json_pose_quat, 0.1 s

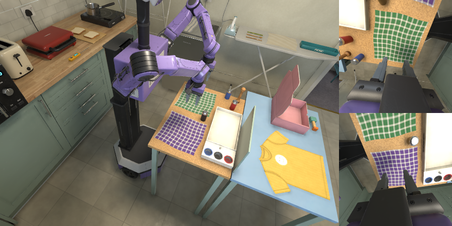R 388 -70 195, 0 0 -100, 100 0 0, 44. L 387 177 194, 0 0 -100, -100 0 0, 44. Base. Camera 504 -837 923, -20 64 -74, 92 38 8
{"right": {"position": [0.388, -0.070, 0.195], "rotation": [0.000, -0.708, -0.706, 0.003], "gripper": 0.044}, "left": {"position": [0.387, 0.177, 0.194], "rotation": [0.001, 0.708, -0.707, 0.000], "gripper": 0.044}, "base": [0.000, 0.000, 0.000]}

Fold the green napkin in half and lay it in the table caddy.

{"right": {"position": [0.384, -0.024, 0.141], "rotation": [0.002, -0.708, -0.706, -0.001]}, "left": {"position": [0.383, 0.211, 0.141], "rotation": [-0.001, 0.708, -0.707, 0.000]}}
